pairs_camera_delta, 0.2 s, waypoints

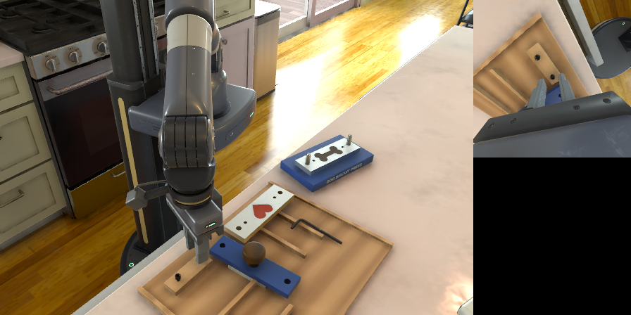R -68 157 721, 0 80 60, -54 -50 68, 27. Base. Camera 609, 0 -81 -59

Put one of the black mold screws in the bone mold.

position x=+0 y=+4 z=+3 rotation rx=-0.3 ry=-0.1 rz=+0.2 | base forward=+0 left=+0 turn_left=+0.0
